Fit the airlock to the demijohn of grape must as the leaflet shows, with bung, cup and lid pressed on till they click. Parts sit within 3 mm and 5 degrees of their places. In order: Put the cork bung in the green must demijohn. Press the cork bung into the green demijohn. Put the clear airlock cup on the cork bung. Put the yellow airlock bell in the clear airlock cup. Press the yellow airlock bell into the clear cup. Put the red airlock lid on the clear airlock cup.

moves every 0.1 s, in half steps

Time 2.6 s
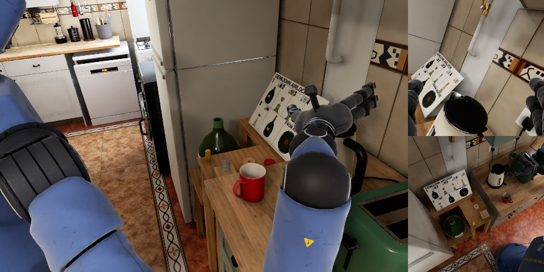C530 R573574407546508589585465460152t500408677i515590678m485590678e510658280

R496496501
R496492501
R496482501e494492501
R496466499e494478501
R496450499e496462501
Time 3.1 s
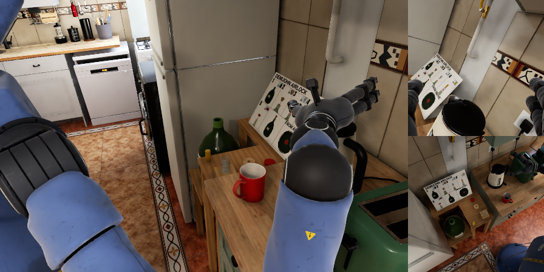C530 R572570407546508589585465460152t500408677i515590678m485590678e510655280

R496442501e502454500
R496444501e500454500
R496450501e498458500
R498454500e494464501
R498452500e494464501
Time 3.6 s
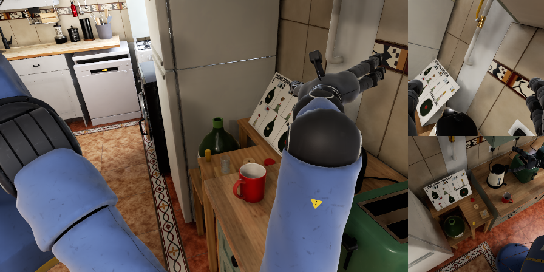C530 R573557407546508589585465460152t500408677i515590678m485590678e511641280

R496452501e494464501
R496454499e494466501
R496456499e494468501
R496458501e494468501
R496464501e491474504
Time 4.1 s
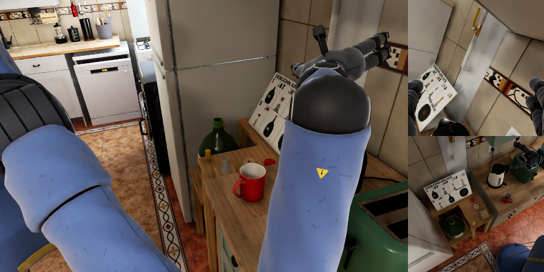C530 R573546407546508589585465460152t500408677i515590678m485590678e511630280

R496476501e487488505
hold
hold
hold
hold
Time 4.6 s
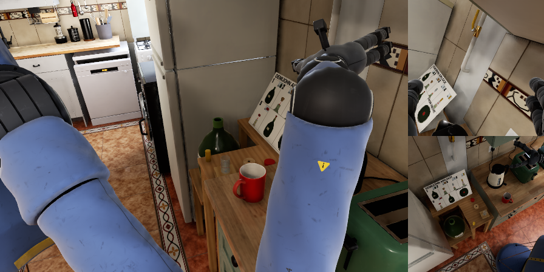C530 R573544407546508589585465460152t500408677i515590678m485590678e510628280

hold
B499502500
B496509500
B493520500
B489530500
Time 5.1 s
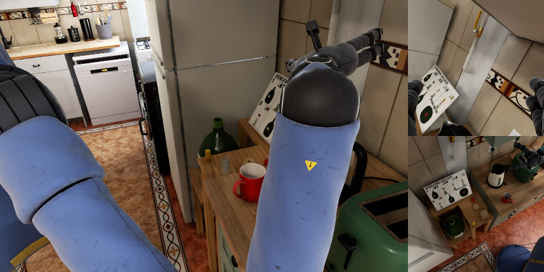C530 R568545409545508589585466460152t500408677i515590678m485590678e506628282

B485539500
B481548500
B479555500
B477559500
B476563500
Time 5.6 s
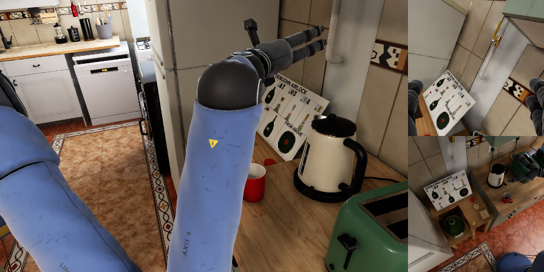C530 R544544421545508589585465460152t500408677i515590678m485590678e481628294

B475565501
B475564501
B476562500
B478558500
B480552500
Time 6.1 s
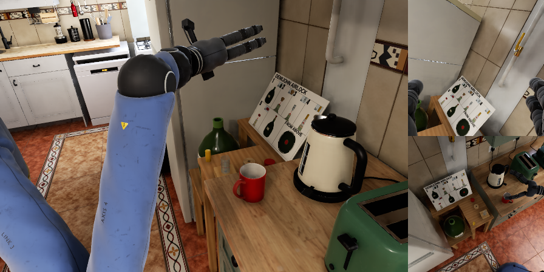C530 R510544437545508589585465460152t500408677i515590678m485590678e450628309

B482544500
B486536500
B490526500
B494516500
hold
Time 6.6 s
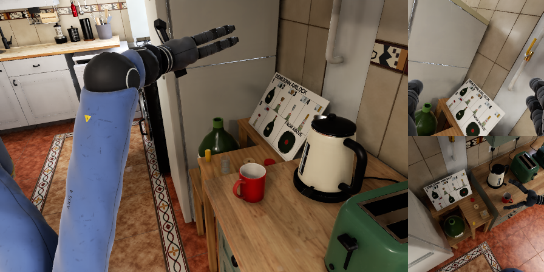C530 R496544444546508589585465460152t500408677i515590678m485590678e433628317

hold
hold
hold
hold
R498506507498500500500t500506500i500494500m500494500
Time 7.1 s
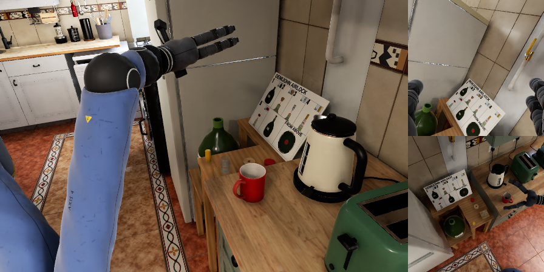C530 R496544444545508589585465460152t500408677i515590678m485590678e433628317

R507524511497502503500t500512500i500488500m500488500
R517546519493502506500t500511500i500489500m500489500
R523564525492502508500t500509499i500490499m500490499
R526580533488504509500t500507499i500489499m500489499
R530588538484506512500t500506500i500489500m500489500
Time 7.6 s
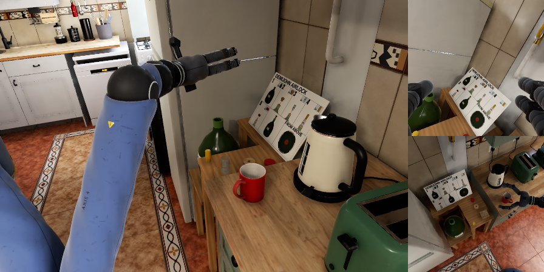C530 R502561450547518587586468460124t500425676i515571678m485571678e432630318

R530590540482506512500t500506500i500488500m500488500
R532592538482506512500t500507500i500487500m500487500
R532592538481506515500t500508500i500488500m500488500
R532590538481506515500t500508500i500488500m500488500
R532588538481506515500t500509500i500488500m500488500
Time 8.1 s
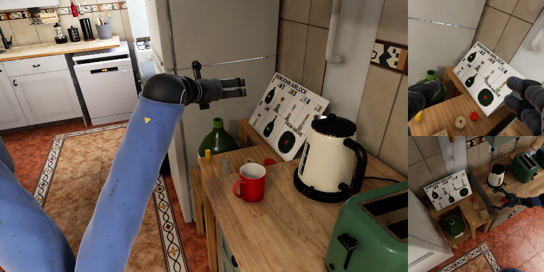C530 R511584459547535581588472461098t500434677i515555678m485555678e436626318

R532592538479506515500t500509500i500488500m500488500
R532590538479508515500t500510500i500495500m500495500
R532590540479508515500t500510500i500495500m500495500
R532590540479506515500t500510500i500496500m500496500e537490544
R534590537479506515500t500506500i500499500m500499500e536498555
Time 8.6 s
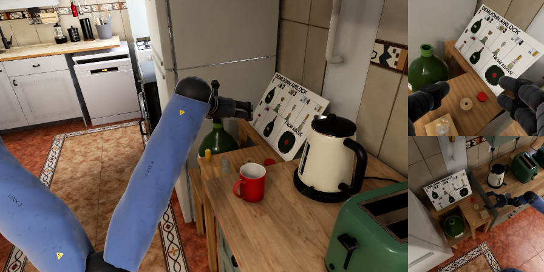C530 R520609469545555570589477461072t500449677i515543678m485543678e446621326

R534590539481506515500i500496500m500496500
R534588539481506515500t500503500i500499500m500499500
R532590538481506515500t500505500
R532590538481506515500t500502500i500498500m500498500
R532592538482506512500t500508499i500494499m500494499
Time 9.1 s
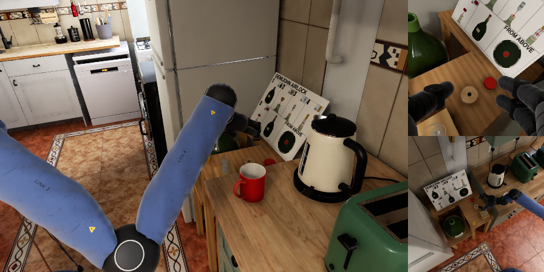C530 R530637480538573556590484460063t500455677i515541678m485541678e454622343

R529590536484506510500t500502500i500501500m500501500
R524586529486506510500i500502500m500502500
R518574524488506509500
R512556516491504506500
R504536507494502501500
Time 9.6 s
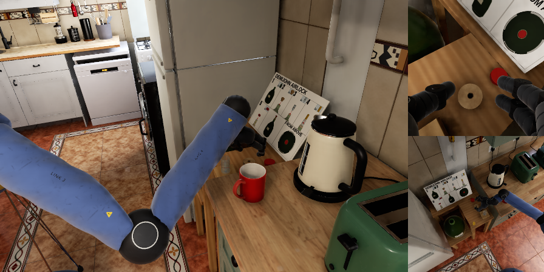C530 R536658486534582547590486458061t500457677i515541678m485541678e456626358

R500516500
hold
hold
hold
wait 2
R494492501
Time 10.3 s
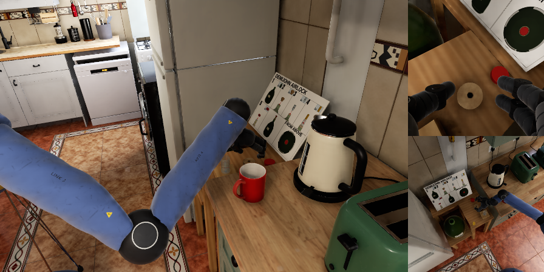C530 R536660486535582546590486458061t500457677i515541678m485541678e456626358

hold
hold
hold
R496510501
R497524503
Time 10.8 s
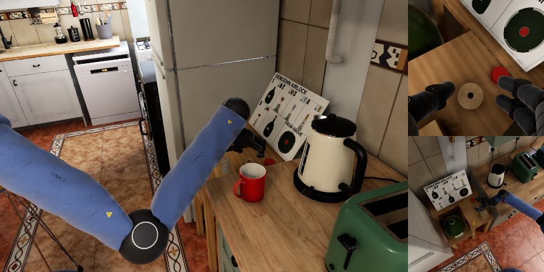C530 R535660486535582546590486458061t500457677i515541678m485541678e456627358

R497538505
R499542504t500504500i500496500m500496500
R499540502t500505500i500490500m500490500
R498528500500500500500t500505500i500495500m500495500
R498512500t500505500i500495500m500495500
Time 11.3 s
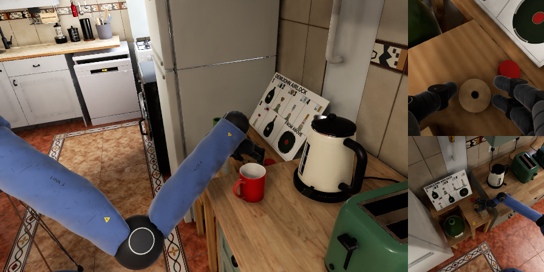C530 R535671487534582546590486458051t500462677i515535678m485535678e453631358

Rt500505500i500497500m500497500
Rt500502500i500498500m500498500
Rt500507498i500494499m500494499
Rt500513497i500490498m500489498
Rt500515496i500489497m500487497
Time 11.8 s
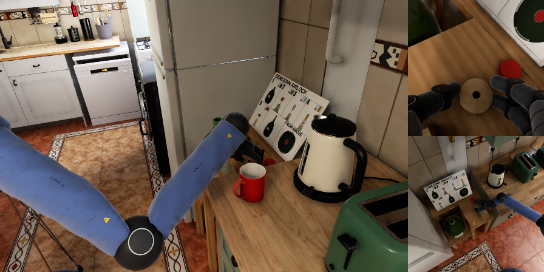C530 R535671487534582546590486458041t500467676i515528677m485533678e452631358

Rt500512497i500493498
R496496499t500509498i500497500m500487498
R496494501t500504499i500502501m500490498
R492488508t500502500i500504502m500492499
R486478520500498500500t500501500i500505501
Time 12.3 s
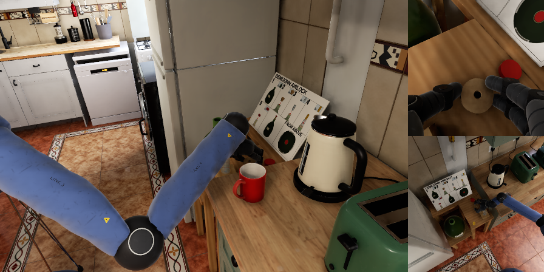C530 R535670488534582546590486458038t500468676i515523676m485534679e452631358

R474466537500494500500t500501500i500504501m500493499
R464458554500490500500t500501500i500503501m500494499
R453454569500486500500i500502501m500495499
R447450579500484500500m500496499e527476553
R446450583498484500500t500502499i500502500e536462549
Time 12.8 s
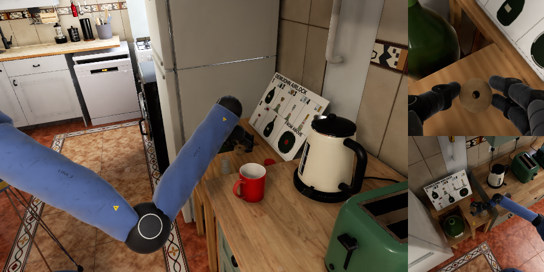C530 R526661503530582549593486467042t500466677i515528678m485533679e457629369

R446450583498482500500e540450546
R444452583500482502500e538448546
R444450583500482502500t500502500e539440542
R444452583500482500500t500503500i500499500m500496499e533450552
R446450583500482500500t500504500m500495499e531448552
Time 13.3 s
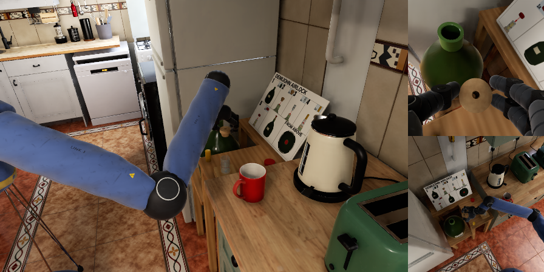C530 R512649525522582553597485481043t500466677i515529678m485533679e467615382

R448456576500484502500t500504499e523460554
R458460564500488502500t500503499e521460544
R466470547500492502500t500502499m500496499e519460528
R476476530i500501500
R487486515500498500500
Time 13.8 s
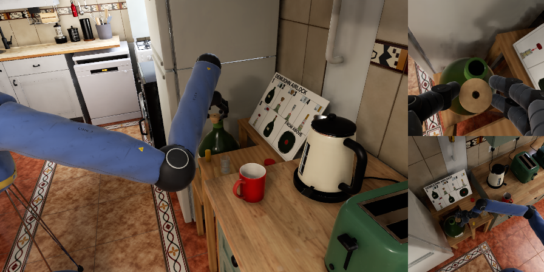C530 R502641539517582554599486490042t500466677i515528678m485532679e472604392

R493496506500498500500m500497499
Rm500496499
Rt500503499i500499500
R498496500t500505499i500498500m500494499
R501498512
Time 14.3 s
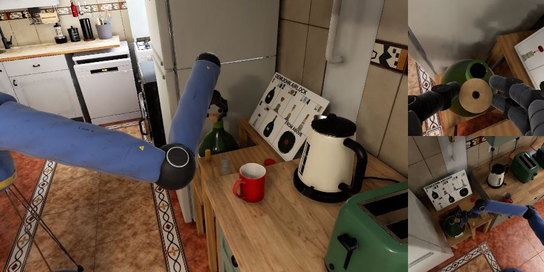C530 R502641540516582555599486491042t500466677i515528678m485533678e472604393

R504502526502500500500
R510506541501500498500t500503500m500495499
R514508550t500502500i500501500
R515508552501500498500m500496499
R513510544
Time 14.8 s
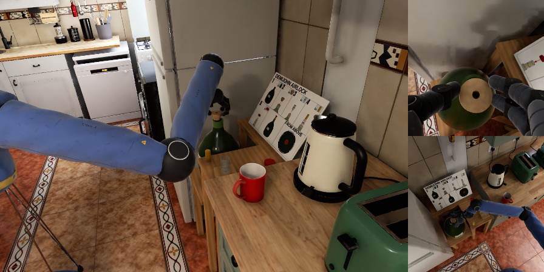C530 R504643550517582555599486491042t500466677i515528678m485533679e471605402

R507512527t500502499i500501500
R500514510
R497518503i500501500
R496522501t500502500
R496524501t500504500i500499500m500495499
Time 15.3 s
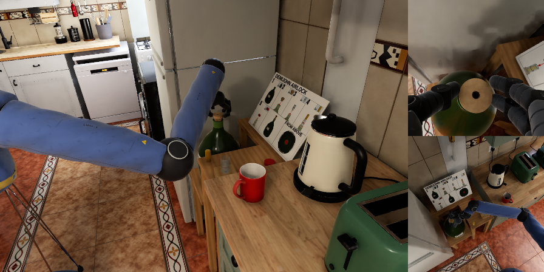C530 R506647555517581556599485491043t500466677i515529678m485532678e470607405

R498522500t500505499i500498500m500494499
R498512500
R498502499t500504499i500499500m500496499
R498500499500500498500i500501500
Rt500503499
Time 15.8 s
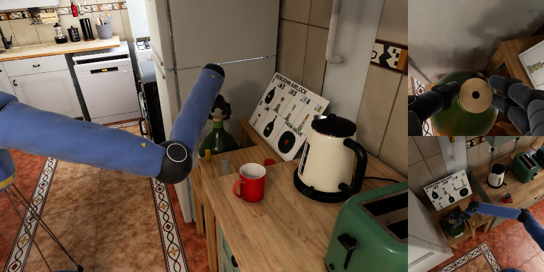C530 R506651555518581556598485491041t500466677i515527678m485532678e469609405

Rt500502500m500497500
Rt500501500i500499500m500499500
R498496499t500499500i500499500m500501500
R498484499t500498500i500502500m500502500
R498470499t500497500i500504500m500504500
R502456500t500496500i500505500m500505500
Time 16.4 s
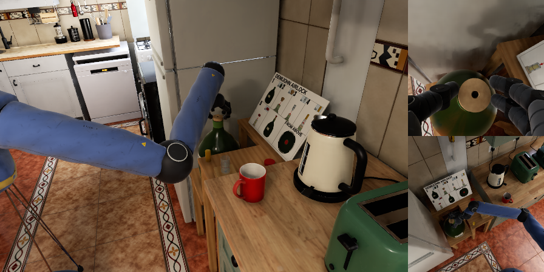C530 R506650555518581556598485491045t500464677i515529678m485534678e470608405

R508452498t500495500i500509500m500505500e512472505
R525464492t500497500
R539482484
R541500484
R532510488i500501500
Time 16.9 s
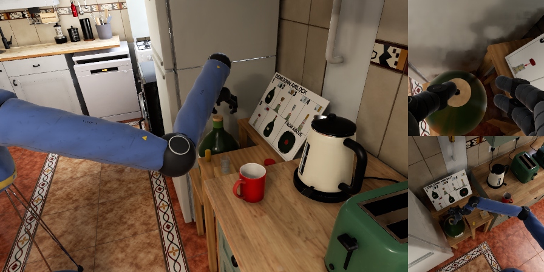C530 R514643552518581556598485491057t500459677i515538678m485539678e472603404

R515522494
R503528497
R498530499
R498528499t500499500
R498530499
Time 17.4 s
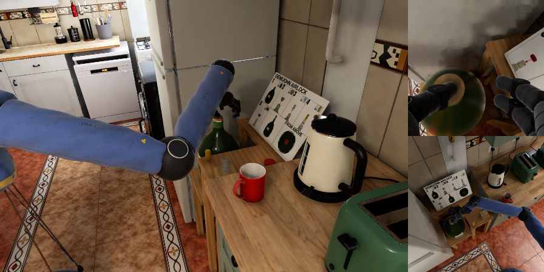C530 R516647552517581556599486491055t500462676i515538678m485539678e471605403

Rt500497501
hold
Rt500495502
R498522499t500495502
R498510499t500495502
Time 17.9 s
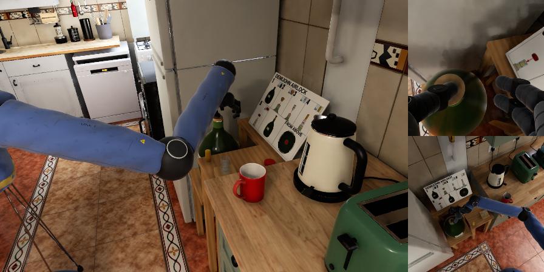C530 R516648552515581557599488490055t500462676i515538678m485539678e471605404

R497496497t500500501i500497500m500497499
R495484489t500502500i500498500
R491474473499500494500t500506499i500495499m500494499
R491468445501500498500t500510498i500493499m500492499
R489474418502498501500t500510498i500493499m500492499
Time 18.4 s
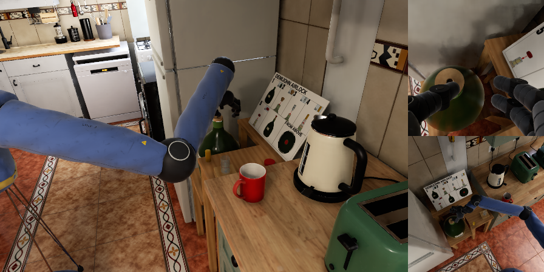C530 R516644546517581556598486490045t500466676i515534677m485533677e472604398

R488482400503498503500t500497501i500502501m500502501e501500401
R489486394505500505500e496500390
R488490390505500505500e491498385
R488490390506500507500
R487490388504498507500
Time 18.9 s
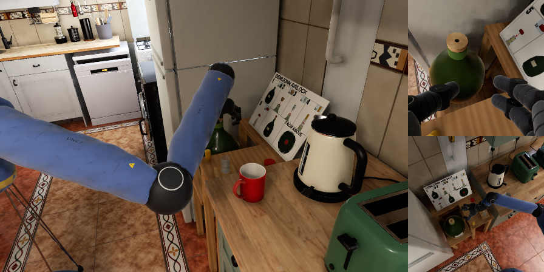C530 R513641519515579559599490489049t500463677i515535678m485535678e470604369

R489490387504498507500
R489490387506500507500
R487490388506500509500
R487494388506500507500
R490498389506500507500
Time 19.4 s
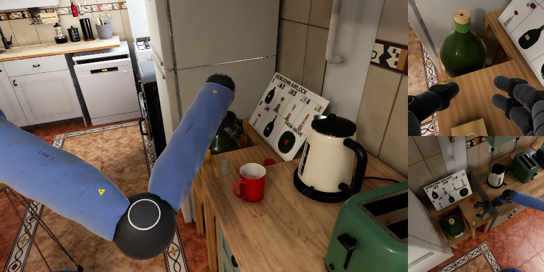C530 R511639492511577562599495488050t500463677i515535678m485535678e464598338

R490504398
R491510414503498505500
R492518442e477464438
R496522466
R499512486
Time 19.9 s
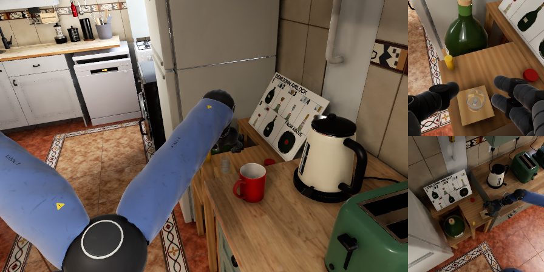C530 R510643470508576565599499489050t500463677i515535678m485535678e457588318

R497504497
hold
hold
R498508499
R498520500
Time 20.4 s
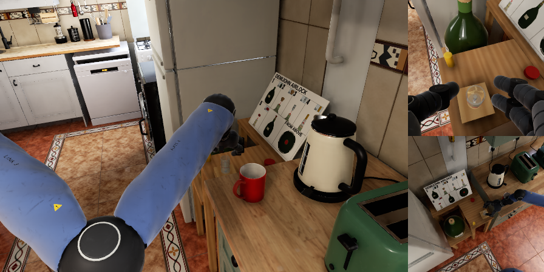C530 R510645469508576565599499489050t500463677i515535678m485535678e456588317

R499538502
R497548503
R497548503
R496540501t500504500i500496500m500495500
R498530500t500505500i500495500
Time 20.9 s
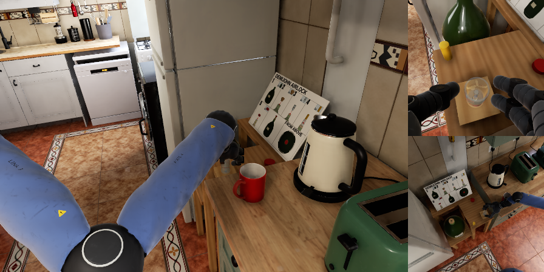C530 R510657470507576565599500489046t500465677i515534678m485533678e455593317

R498522500t500505500i500495500m500495500
R498510500t500505500i500495500m500495500
Rt500505500i500495500m500495500
Rt500505500i500495500m500495500
Rt500505500i500495500m500495500
Rt500501500i500499500m500499500
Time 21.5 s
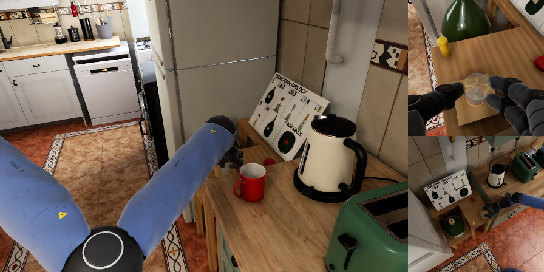C530 R510660470508576565599499489032t500472677i515527679m485526679e454595318

Rt500504499i500497499m500497499
Rt500508497i500494498m500494498
Rt500510496i500492497m500492497
R498494499i500493498
R498484499t500510497i500492498m500492498
